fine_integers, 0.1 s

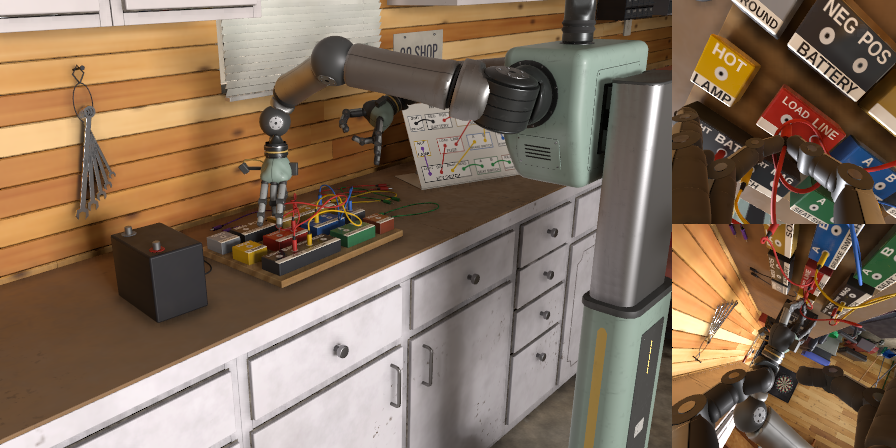R 639 84 278, 16 89 -42, -85 -9 -52, 20, tips 0 -20 129, 23 103 129, 0 18 130, -23 101 131. L 651 328 116, -4 4 -100, 56 -83 -5, 0, tips 0 11 143, 23 -86 142, 0 -7 144, -23 -77 145. Base. Camera -611 1358 658, 67 -66 -33, -70 -71 -2
63875,8395,27773,-17144,11030,4968,2044,0,-1983,12894,2303,10271,12899,0,1831,13041,-2303,10077,13087,65115,32827,11587,-29552,-9063,329,24,0,1101,14296,2303,-8620,14184,0,-693,14358,-2303,-7736,14516,0,0,0

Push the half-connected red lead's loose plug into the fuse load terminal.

63892,8392,27769,-17149,11033,4963,2091,0,-2006,12915,2303,10280,12885,0,1898,13007,-2303,10299,12901,65148,32935,11532,-29471,-9037,361,0,0,-819,13269,2303,-8930,13946,0,2129,12632,-2303,-7823,14521,5,14,-1
